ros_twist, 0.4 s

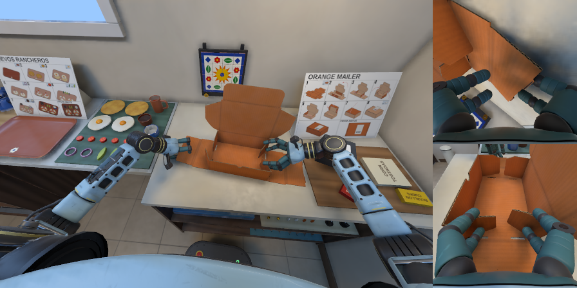R 497 -152 59, 8 86 -50, 100 -6 6, 85, tips 20 -48 131, 19 53 131, -19 40 132, -19 -45 131. L 499 203 21, 45 -47 -76, -11 81 -57, 40, tips 19 29 113, 19 -28 112, -19 -28 112, -19 29 113. Base. Head 8 52. Camera 122 12 579, 61 8 -79, 14 -99 0

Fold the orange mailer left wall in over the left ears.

right_twist: {linear: {x: 0.001, y: 0.001, z: 0.000}, angular: {x: 0.00, y: 0.00, z: 0.00}}
right_gripper: {position: 0.083}
right_thumb: {thumb_x: 0.000, thumb_y: 0.000, thumb_z: 0.000}
right_index: {index_x: 0.000, index_y: 0.000, index_z: 0.000}
right_middle: {middle_x: 0.000, middle_y: 0.000, middle_z: 0.000}
right_ring: {ring_x: 0.000, ring_y: 0.000, ring_z: 0.000}
left_twist: {linear: {x: 0.009, y: -0.066, z: 0.077}, angular: {x: -0.16, y: 0.47, z: -0.97}}
left_gripper: {position: 0.041}
left_thumb: {thumb_x: 0.000, thumb_y: 0.000, thumb_z: 0.000}
left_index: {index_x: 0.000, index_y: 0.000, index_z: 0.000}
left_middle: {middle_x: 0.000, middle_y: 0.000, middle_z: 0.000}
left_ring: {ring_x: 0.000, ring_y: -0.002, ring_z: -0.003}
cmd_vel: {linear: {x: 0.000, y: 0.000}, angular: {z: 0.000}}
head: {pan: 0.00, tilt: 0.00}
